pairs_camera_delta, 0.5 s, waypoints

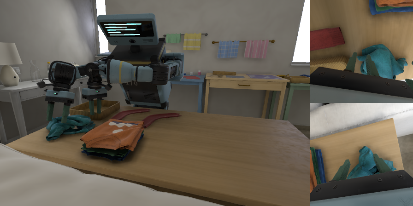R -423 69 754, -11 99 -9, -95 -8 29, 70. L -298 45 882, -4 98 22, -60 15 -78, 28. Base. Camera 354, 0 -96 -27

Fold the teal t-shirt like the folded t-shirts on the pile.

R: position x=-5 y=+19 z=-4 rotation rx=+3.7 ry=+0.4 rz=-1.3 | L: position x=-2 y=+19 z=+2 rotation rx=+1.4 ry=-5.4 rz=-2.4
